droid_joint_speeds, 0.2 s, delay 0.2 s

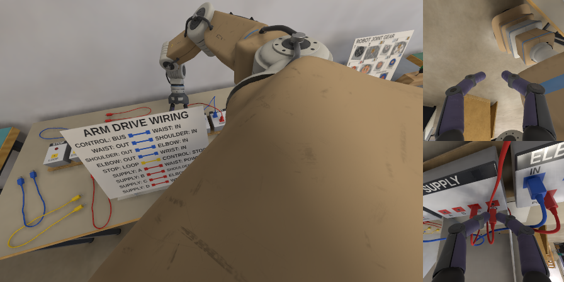R joints 84 45 -128 56 -53 52 -94, 361 -382 913, -22 52 -83, -93 -37 1, 7, tips 0 -13 146, 0 10 146. L joints 143 40 -102 132 -83 58 -109, 213 262 1236, -22 3 -98, -30 -95 4, 28, tips 0 23 146, 0 -22 147. Torso joints 617. Base. Head -65 60. Camera 44 -62 1470, 21 -46 -86, -91 -42 0

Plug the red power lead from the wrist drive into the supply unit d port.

[-0.07, -0.05, 0.00, -0.08, 0.06, 0.03, 0.00, 1.00, 0.000, 0.006, -0.005, 0.000, -0.007, -0.006, 0.00, 0.00, 0.00, 0.00, 0.00, 0.00, 0.00, 0.77, 0.000, 0.000, 0.000, 0.000, 0.000, 0.000, 0.000, 0.000, 0.000, 0.00, 0.00, 0.00]
